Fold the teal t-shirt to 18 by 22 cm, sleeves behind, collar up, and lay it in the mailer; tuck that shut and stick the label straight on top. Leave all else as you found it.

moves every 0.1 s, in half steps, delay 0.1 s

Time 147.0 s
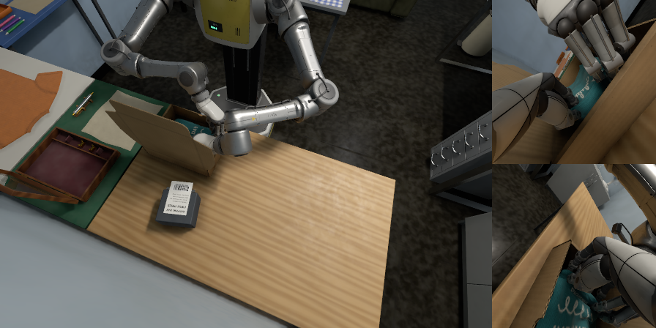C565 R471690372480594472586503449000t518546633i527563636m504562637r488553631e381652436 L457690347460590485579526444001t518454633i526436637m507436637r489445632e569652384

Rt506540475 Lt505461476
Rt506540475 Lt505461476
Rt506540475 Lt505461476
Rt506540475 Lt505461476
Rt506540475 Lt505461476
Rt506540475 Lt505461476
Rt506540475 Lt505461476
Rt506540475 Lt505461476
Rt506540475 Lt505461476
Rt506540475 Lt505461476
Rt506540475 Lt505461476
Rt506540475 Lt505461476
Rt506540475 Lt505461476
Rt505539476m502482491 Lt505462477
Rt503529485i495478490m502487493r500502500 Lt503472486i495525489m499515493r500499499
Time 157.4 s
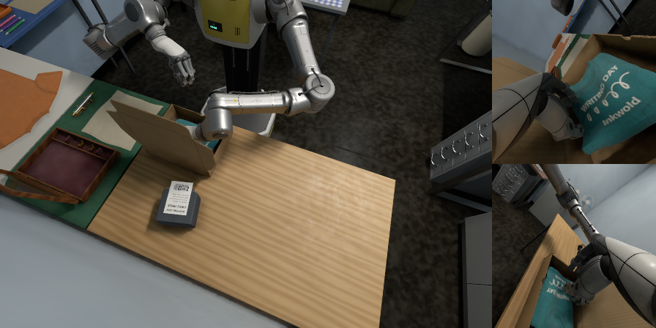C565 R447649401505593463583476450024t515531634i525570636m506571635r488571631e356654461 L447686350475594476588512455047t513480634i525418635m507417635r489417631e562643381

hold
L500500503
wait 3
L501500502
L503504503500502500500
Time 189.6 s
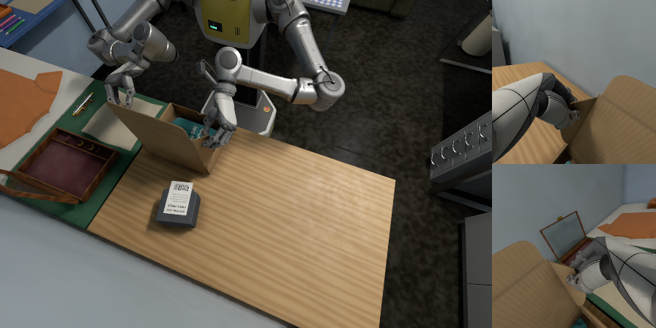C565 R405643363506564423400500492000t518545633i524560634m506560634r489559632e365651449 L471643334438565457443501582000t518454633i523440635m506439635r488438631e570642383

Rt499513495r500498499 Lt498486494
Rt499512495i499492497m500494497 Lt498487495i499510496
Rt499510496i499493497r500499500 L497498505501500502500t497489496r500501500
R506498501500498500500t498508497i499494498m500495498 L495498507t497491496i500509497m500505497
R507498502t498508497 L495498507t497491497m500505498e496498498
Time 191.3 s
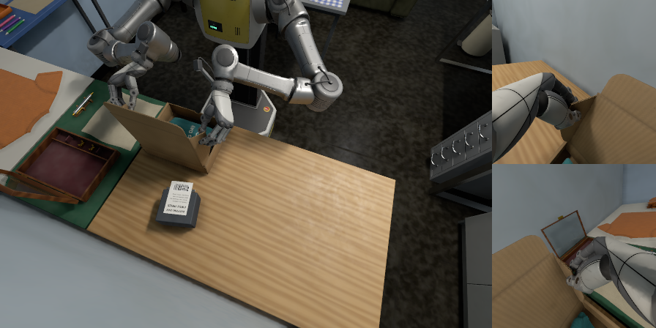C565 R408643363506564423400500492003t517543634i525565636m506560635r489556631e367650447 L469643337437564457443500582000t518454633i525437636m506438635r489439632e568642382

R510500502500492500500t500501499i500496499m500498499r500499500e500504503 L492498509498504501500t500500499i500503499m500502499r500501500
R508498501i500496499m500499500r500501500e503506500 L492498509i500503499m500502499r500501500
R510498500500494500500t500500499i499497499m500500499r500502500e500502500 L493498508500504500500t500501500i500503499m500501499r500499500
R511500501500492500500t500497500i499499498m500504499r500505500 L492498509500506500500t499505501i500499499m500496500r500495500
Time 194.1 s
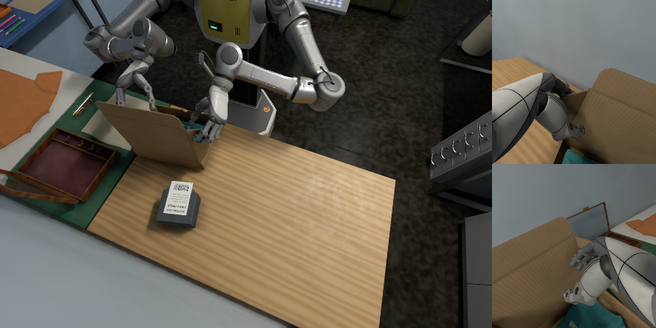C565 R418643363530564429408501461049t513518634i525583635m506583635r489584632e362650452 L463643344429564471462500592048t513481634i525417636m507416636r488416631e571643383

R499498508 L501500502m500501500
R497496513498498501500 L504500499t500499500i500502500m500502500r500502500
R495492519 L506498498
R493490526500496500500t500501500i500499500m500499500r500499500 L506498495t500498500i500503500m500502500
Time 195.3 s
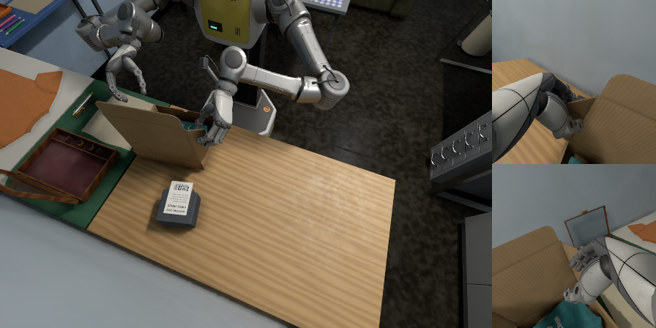C565 R410639377538564433413500450046t514520634i525582635m506582635r489582632e350649466 L467644340430564468459500591031t515472633i525426635m506424635r488424631e574643384

R456498512499482498500 Lt500499501i500501500m500503500
R454498514499482498500t500499500m500499500r500499500 L500498500t500499500i500501500m500502500r500502500
R452500513497480500500 Lt500493498i500504499m500503499
R450500512497480500500e473486575 Lt500498500i500502500m500502500r500502500
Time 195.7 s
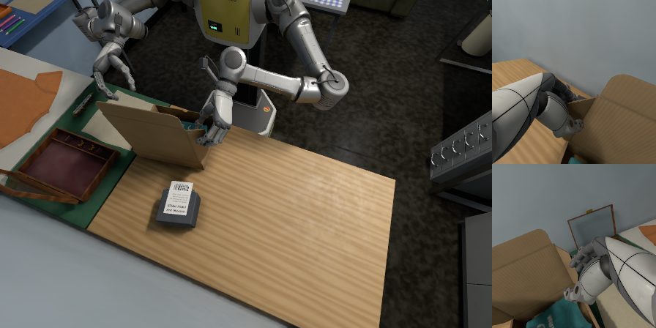C565 R401639380547563439421500439044t514521634i525581635m506581635r489582632e343649481 L466644340430564468459500591028t515471634i525428635m506425635r488427631e574643384

R453500509499482498500i500499500 Lt500501500i500499500m500501500
R458498508499482498500r500499500 L501498502t500497500i500501500m500501500r500503500
R463500504499480498500t500501500 Lt500500501i500502500m500502500
R467500501497480500500 Lt500498501i500503500m500504500r500502500
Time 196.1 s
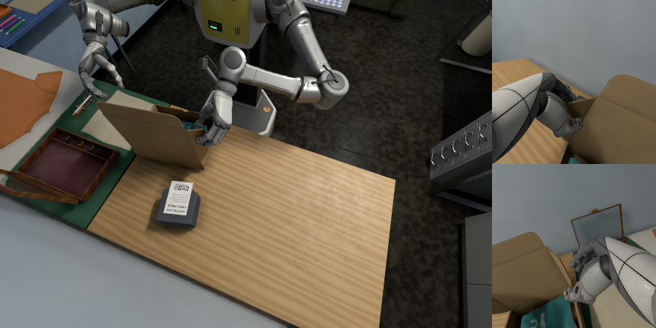C565 R391640382556562446431500428043t514521634i525580635m506580635r489581632e338645496 L466644340430564468459500591022t516467633i525430635m506427635r488430631e574643384

R475500494499482498500m500499500 L500498500t500502500i500499500m500499500
R478502489499482498500 Lt500495499i500502500m500501500r500502500
R478502479499482498500 Lt500499500i500500501m500501500
R476504470499482498500r500499500 L503498500t500498500i500503500m500504500r500502500
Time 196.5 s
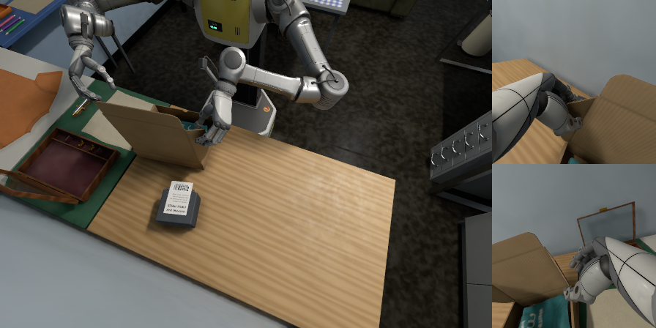C565 R386640380565561454442500418042t514522634i525580635m506579635r489580632e337642502 L466644340430564468459500591019t516466634i525432635m506429635r488432631e574643384

R474506462499482498500t500501500i500499500 Lt500501500i500501500m500502500
R476506458497482497500 Lt500496499i500503499r500502500
R476506458497482497500 L500498500t500501500i500501500m500501500
R477506459499482498500 Lt500498501i500503500m500504500r500502500
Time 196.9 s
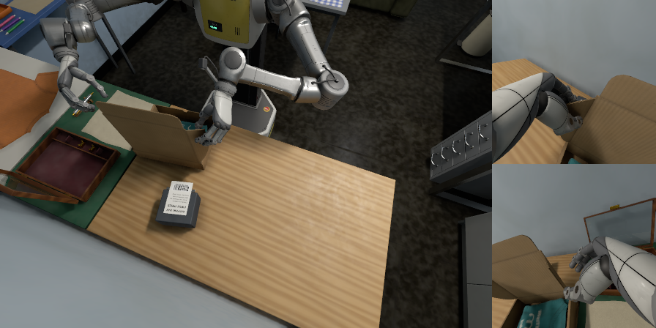C565 R380642370573559465456500410041t514522634i525579635m506579635r489580632e337641495 L466644339430564468459500591015t516464633i525434635m506432635r488434631e574643384

R480506462499482498500m500499500 Lt499500500i500499500m500501500
R486506467499482498500 Lt500492498i500504499m500502499r500503500
R497504474497486500500 Lt500499500i500502500m500502500
R508502478498490501500 Lt500499501i500503501m500504501r500503500
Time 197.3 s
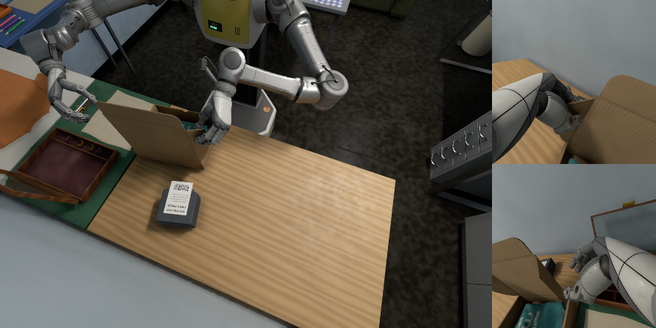C565 R377644364578557474468500405040t514522634i525579635m506579635r489580632e339641488 L466644339430564468459500591009t517461633i525436635m506434635r489437631e573643384

R521504478500492500500 Lt500500502i500502501
R531504478500492500500 Lt500497500i500504500m500505500r500503500
R533502481498494501500 Lt501495500i500506500m500506500r500501500
R530502483500496500500 Lt501495500i500506500m500506500
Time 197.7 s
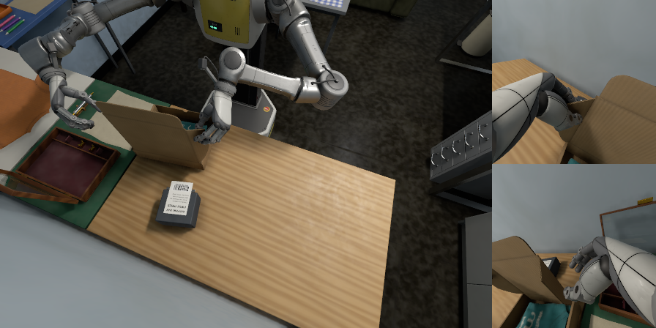C565 R381645359579557479474500403040t514522634i525579635m506578635r489580632e342643481 L466644339430564468459500591004t517460634i525440636m506440636r488439632e574643384

R522500490500496500500 Lt501496500m500501500
R516500495 L501498502t500494498i499503498m500502498r500502499
Lt501486495i498507497m500505497r500503499
R504498502 Lt502479491i498511495m500507496r500503499
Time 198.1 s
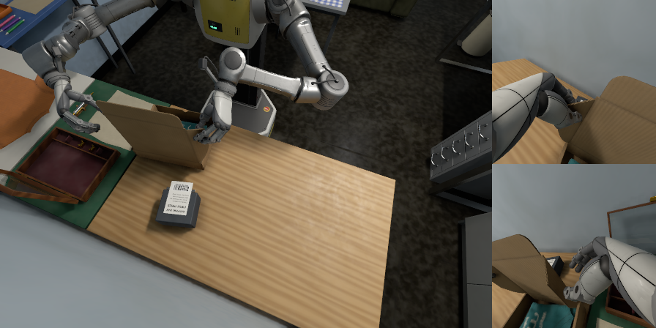C565 R386645356580557481476500403040t514522634i525579635m506578635r489580632e344644476 L466644339430564468459500591000t517458635i524443636m507442636r488440631e574643384

Lt502480491i498511495
Lt502479492i498512495m499508497r500503499
Lt502480492
Lt502479492
L503498503t502479491
Lt502479491
Lt502479491
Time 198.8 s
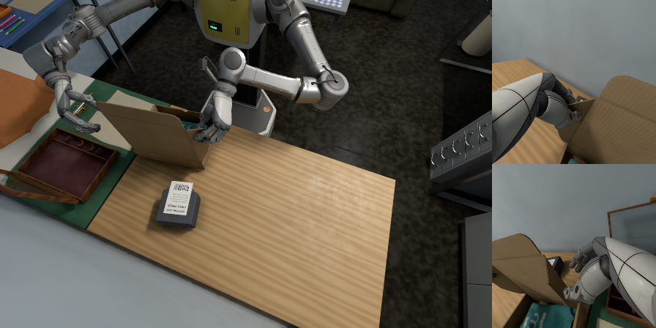C565 R386645356580557480476500403040t514522634i525579635m506578635r489580632e344644476 L466644339430564468459500591000t517457634i525444635m507443636r488441631e574643384

Lt502479491
Lt502479491
Lt502479491
R504498502 Lt502479491
R507498499501498502500 Lt502479491
R510498500 Lt502479491
R513496500 Lt502479491
R513496500 Lt502479491
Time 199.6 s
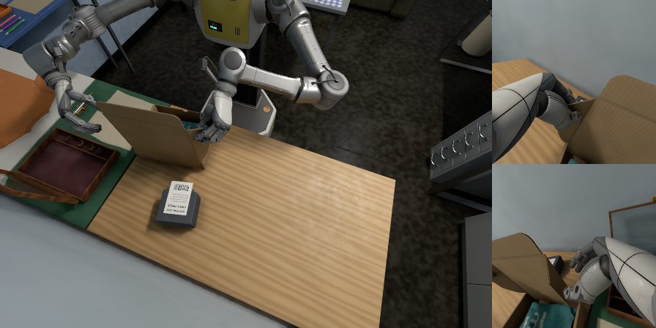C565 R387646356579558482477500403040t514522634i525579635m506578635r489580632e344644476 L466644339430564468459500591000t517457634i525444635m507443636r488441631e574643384

R513496500 Lt502479491
R514498499t500503500i500499500r500499500 Lt502479491
R514498499t501508499i500496500m500498500 Lt502479491
R514498499t500501500i500499500m500499500e502494493 Lt502479491
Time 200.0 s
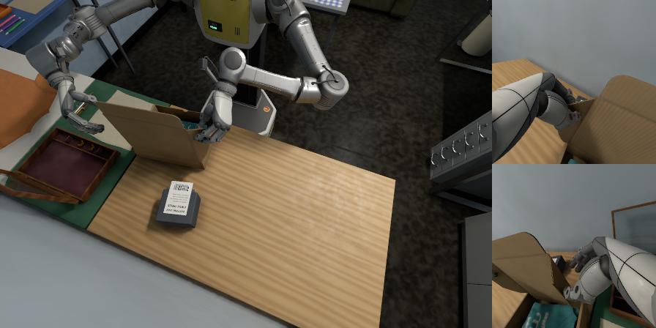C565 R389645356579558482477500403039t514523634i525579635m506578635r489579632e345644475 L466644339430564468459500591000t517457634i525444635m507443636r488441631e574643384

R516498500t500498500e502496493 Lt502479491
R516498500 Lt501479491
R516498500t499497500 L501496502t501479491
R514498499 Lt501479491
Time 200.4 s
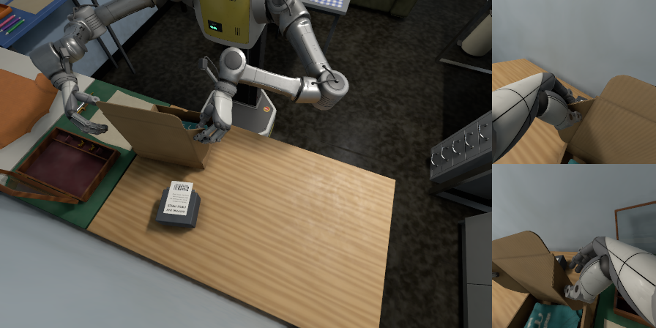C565 R392645355579558482477500403036t514525634i525577635m506577635r489579632e345643474 L466644339430564468459500591000t517457634i525444635m507443636r488441631e574643384

R513498500 Lt501479491
R511498501 Lt501479491
R510498500t500499501 Lt501479491
R508500501 Lt501479491
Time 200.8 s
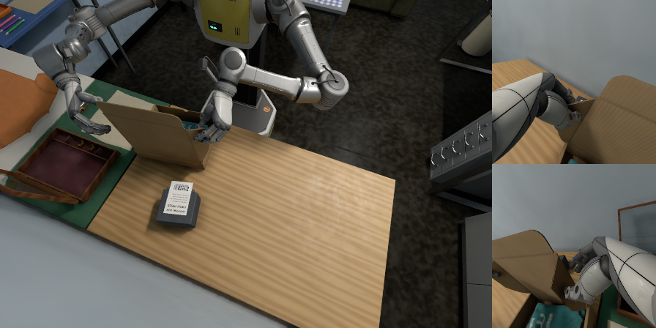C565 R394645355579558482477500403038t514523634i525578635m506577635r489579632e345643473 L466643339430564468459500591000t517457634i525444635m506443636r488441631e574643384

Lt501479491
Lt501479491
Lt501479491
Lt501479492
R503498500t500501500i500499500m500499500r500498500 Lt501479492
R506498501499502498500 Lt501479491
R510498500t500502499i500499500 Lt501479491
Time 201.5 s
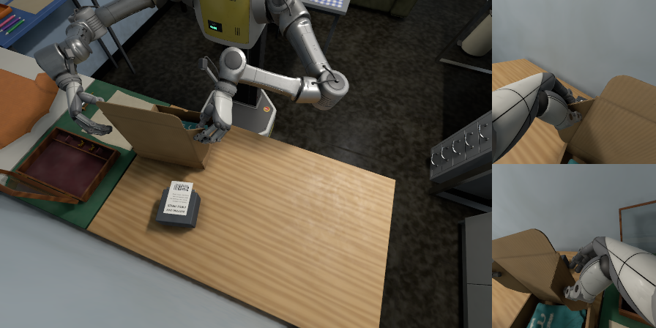C565 R395646354579558482477500403038t514523635i525577635m506577635r489578632e346643473 L466643339430564468459500591000t517457634i525444635m506443636r488441631e574643384

R511498501t500503499 Lt501479491
R513498500i500499500 Lt501479492
R513496500 Lt501479492
R514496499r500499500 Lt501479492
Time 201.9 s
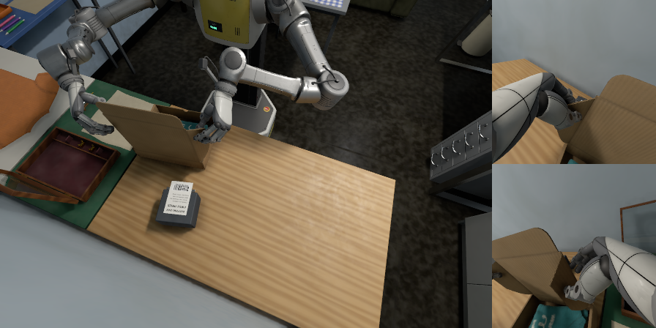C565 R397646354580557481476500403036t514525634i525576635m506576635r489577632e346644473 L466643339430564468459500591000t517457634i525444635m506443636r488442631e574642384

R514498499t500508498i500496499m500498499 Lt501479491
R513498500t501513497i499493498m500496499 Lt501479491
R513498500t501519496i499490498m500494499 Lt501479491
R513498500t501515496m500496499r500495500 Lt501479492
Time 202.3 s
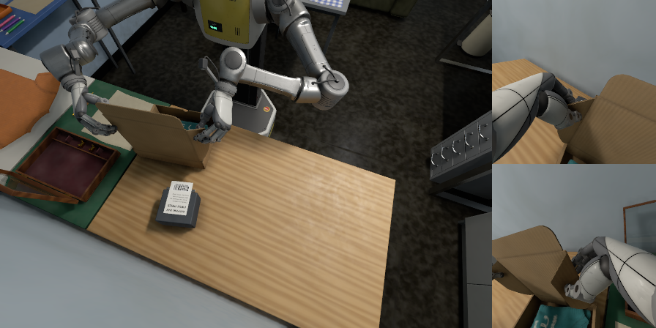C565 R399645354580557481477500403029t515529633i525573635m506574634r489576632e346644472 L466643339430564468459500591000t517457634i525443635m506443636r488442631e574642384

R516498500t500512497 Lt501480492i497512495
R516498500t499505499m500498500r500495500 Lt501480492m500508496
R513498500t499501501i500497500r500496500 Lt501479492
Rt498497501i500499500m500500501 Lt501479492
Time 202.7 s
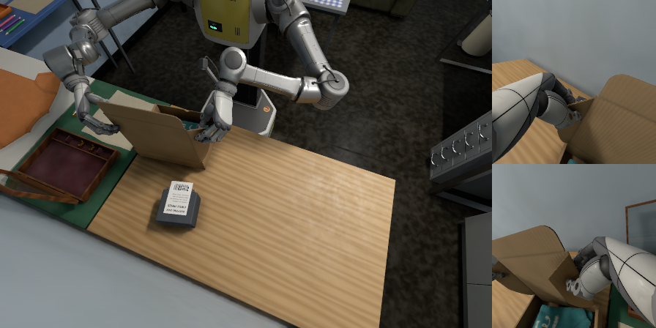C565 R401646353580557481476500403016t517538632i524569634m506571634r489571632e347645471 L467643339430564468459500591000t517457634i525443636m507443635r488442631e574642384

R507498502t498496501i500501500m500501501 Lt501479492
R507498502t498495501 Lt501479491
Rt499497501i501501501m500501501 Lt501479491
Rt499498501i501501501m500501500r500499499 Lt501479491
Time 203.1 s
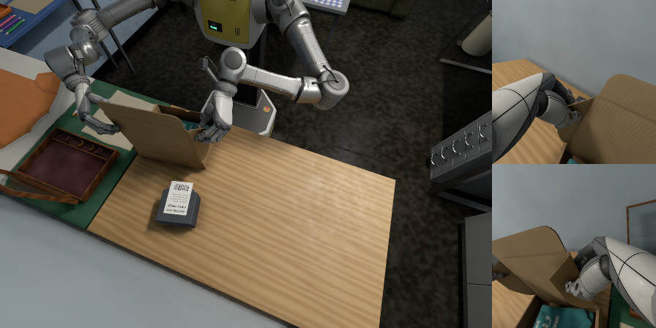C565 R402645353580557481476500403021t516533633i524570634m506571635r489569632e347645471 L467643339430564468459500591000t517457634i524443636m507443635r488442631e574642384

Rt499498500m500501500 Lt501480491
Ri500501500 L500498503t501480491
Rm500501500r500499500 Lt501479492
Rr500501500 Lt501479492
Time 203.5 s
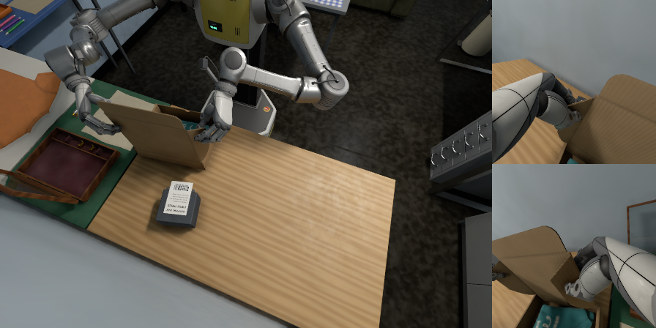C565 R402645353580557481476500403026t515530634i525571635m506572635r489569631e347645471 L467643339430564468459500591000t517457634i524443636m507443635r488442631e574642384

R504498502498500501500t500499501r499500500 Lt501479492
R505498503r500499500 L501498502t501479492
Rr501500500 L503498500t500479491
R505498503500502500500r501500500 L503498500500502500500t500479491
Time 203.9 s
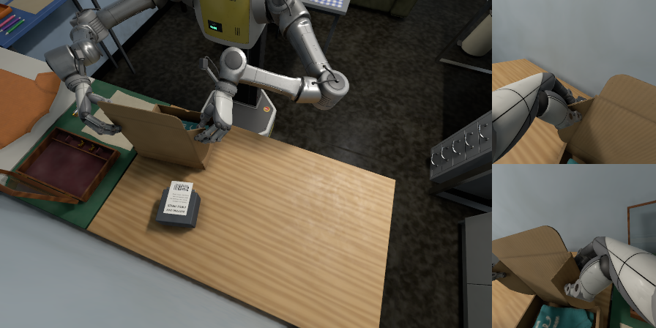C565 R402645353579558481477499403028t515528634i525572635m506573635r488569631e347645471 L467643339430564468459500591000t517457634i524443636m507443635r488442631e574643384

R507498505r500499500 L503498500t500479491r501500500
R508498507500502500500 L504498499500502500500t500479491
R508498507 L504498499500502500500t500479491
R507498505500504500500 L506498498500502500500t500479492
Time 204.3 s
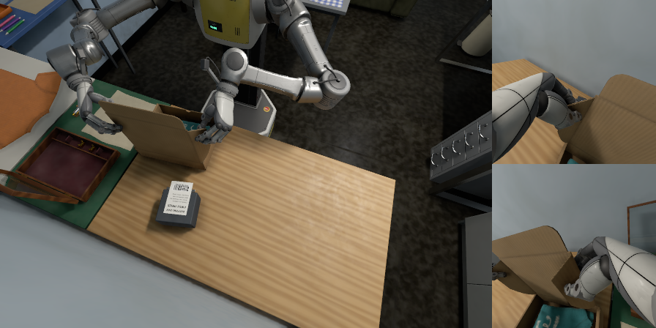C565 R403645354579557480475500403028t515528634i525572635m506573635r489570632e347645471 L467643338430564469460500592000t517457634i524443636m507443635r489442631e576642385

R507498505 L506498498500502500500t500479492
R509498505 L506498498500504500500t500479491
R509498505500502500500 L506498498t500479491
R509498505500504500500 L507498497500502500500t501479491
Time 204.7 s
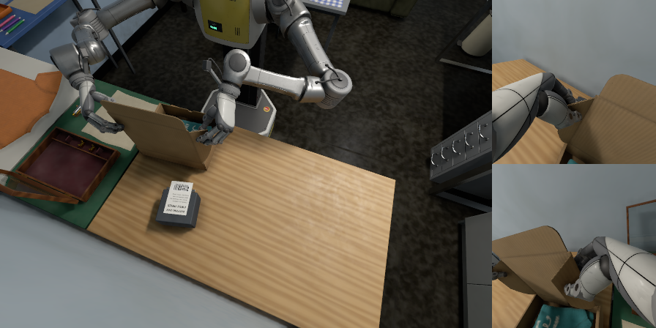C565 R404645354579558478474500403028t515528634i525572635m506573635r489570632e347645472 L468643338429564470462500592000t517457634i524443636m507443635r489442631e577642385

R509498505 L507498497500502500500t500479491
R509498505500504500500 L506498498500502500500t501479491
R509498505 L506498498500502500500t501479491
R508498504 L507498497500504500500t501479491
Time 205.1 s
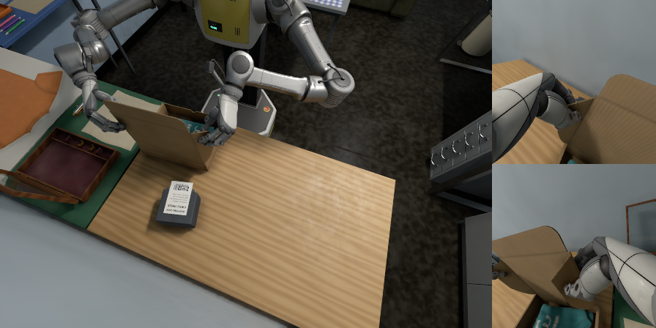C565 R406645355578558476471500404029t515528634i525572635m506573635r489570632e346646472 L470644337429564472463500593000t517457634i524443636m508443635r489442631e579642386

R508498504500502500500 L507498497t501479491
R507498505 L507498497498502501500t501479491r499500500
R505498506 L507498497498502501500t501479491
R502498506 L506498498500502500500t501479491
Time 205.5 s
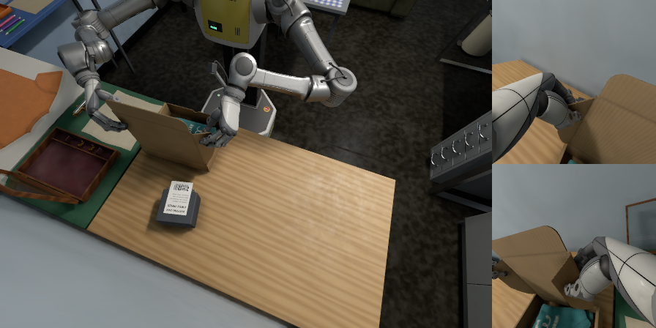C565 R407645356578558476470500404029t515528635i525572635m506573635r489570632e347646472 L471644336428564473465501594000t517457634i524443636m508443635r489442631e581642387

R501498507500498500500 L506498498500502500500t501479491r500501500
R499498506500496500500 L506498498500502500500t501479491
R497498505499496498500r500499500 L506498498500502500500t501479491
R495498504498496501500 L506498498500502500500t501479491
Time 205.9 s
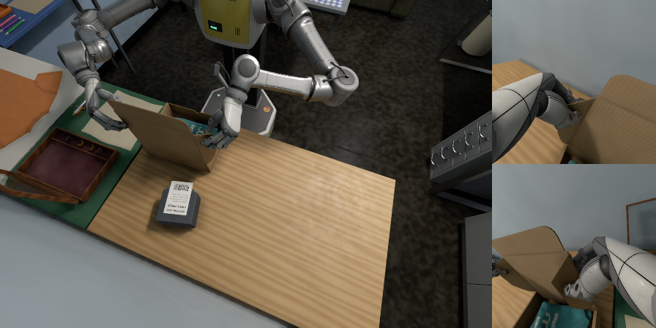C565 R407645357579558477472500404030t515527635i525573636m506573635r489569632e346646473 L472644335428564474467501594000t517457634i524444635m508443635r489442631e582642388

R495498504500496500500i500499500 L504498499t501479491
R496498501500496500500r500501500 L504498499t501479491
R494498499500496500500t501504500m500498500 L504498499500502500500t501479491i498511495e507494502
R497498500500494500500t501506500m500495500 Lt501479491
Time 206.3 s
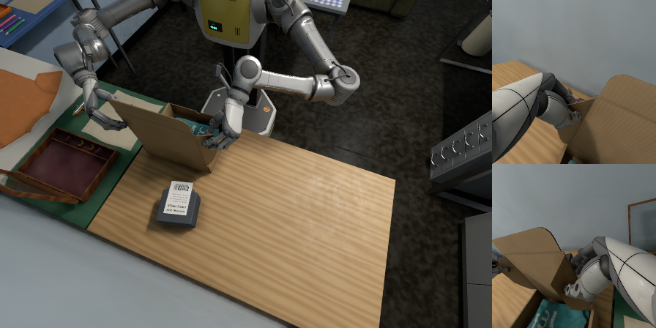C565 R406645357579557479475499403030t515527635i525574636m506573635r489568632e346646473 L473644334428564475468501595000t517457634i524444635m508443635r489442631e583641388

R499498498t501508498i499495499m500499500r500498500 Lt501479491
R499500496500496500500t501510497i499493498m500500499 Lt501479491
R500500497500496500500t501509497 Lt501479491
R499498498500496500500t500508498i499494498m500498499r500498500 Lt501479491
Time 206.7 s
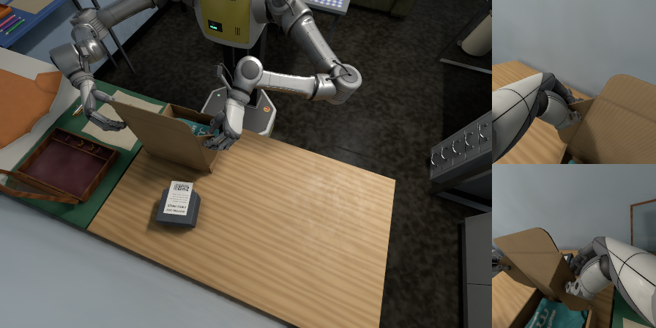C565 R405645356580557482479500402021t516534633i525571635m506571635r489567632e346645472 L473644334428564476469501595000t517457634i525443635m508443635r489442631e584640388

R499498498500496500500t500506499i500495499m500498500 Lt501479491r500502499
Rt500505499i500495499 Lt501479491
Rt500504499m500499500 Lt501479491m498508496
Rt500506498i499495499m500498500 Lt501479491r500501500
